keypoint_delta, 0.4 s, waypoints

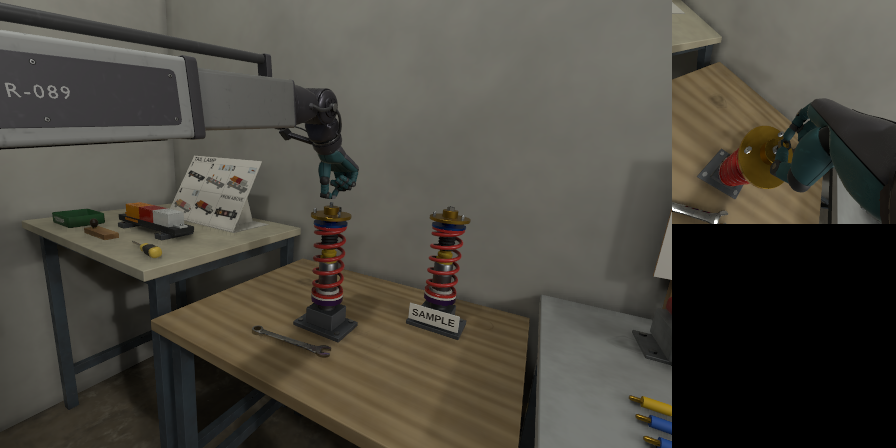R -3 119 793, 0 100 0, 50 1 87, 0, tips 17 34 104, 19 61 104, 7 33 72, -8 29 66, -17 31 59. Camera 454, 1 22 98, 100 -5 0

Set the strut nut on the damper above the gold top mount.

R502509500497499499497500499t500502498i500496498m500500500r500500498l501500501
